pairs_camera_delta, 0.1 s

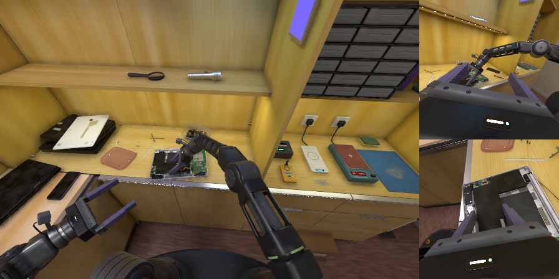R -212 153 917, -66 57 49, -5 -68 73, 71. L -298 184 546, 67 -47 58, 74 48 -47, 110. Camera 779, 0 -72 -70

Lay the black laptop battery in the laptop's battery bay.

R: position x=+0 y=+1 z=+2 rotation rx=+0.1 ry=-0.1 rz=+0.0 grip=-12 | L: position x=+0 y=+0 z=+0 rotation rx=+0.1 ry=+0.0 rz=+0.0
